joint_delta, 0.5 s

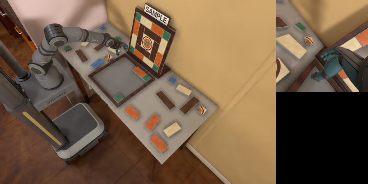R joints 53 33 42 105 -17 13 -15, 553 -101 60, 4 -1 -100, 99 12 4, 58, tips 13 4 104, 18 74 105, 4 75 106. Torso joints 505. Base. Camera 5 -883 960, 38 41 -83, 75 -67 1

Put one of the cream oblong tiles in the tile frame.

R272470377525488468633501t500500500i500500500 B500500500
